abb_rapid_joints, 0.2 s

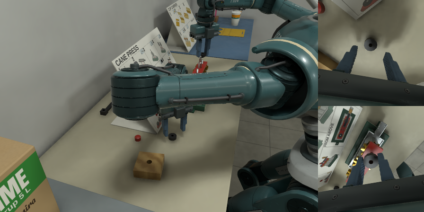R joints 102 26 -90 95 -80 94 -91, 457 -77 192, 1 0 -100, -34 -94 0, 28. L joints 109 66 -125 134 84 -72 45, 318 251 47, -1 0 -100, -36 -93 0, 55. Torso joints 339. Base. Camera -116 742 570, 60 -58 -55, -71 -71 -2
T_ROB_R: MoveAbsJ [101.7,26.4,-89.7,95.3,-79.7,94.4,-90.8], vmax, fine, tool0;
T_ROB_R: g_MoveTo 28.0;
T_ROB_L: MoveAbsJ [108.9,65.8,-124.8,133.8,83.8,-72.2,45.3], vmax, fine, tool0;
T_ROB_L: g_MoveTo 54.8;
Set_torso [339.0];
Set_base [0.0,0.0,0.0];

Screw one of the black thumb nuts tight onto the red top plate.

T_ROB_R: MoveAbsJ [100.6,26.7,-90.1,96.5,-80.5,93.3,-90.4], vmax, fine, tool0;
T_ROB_R: g_MoveTo 16.8;
Set_base [0.1,-0.1,0.0];
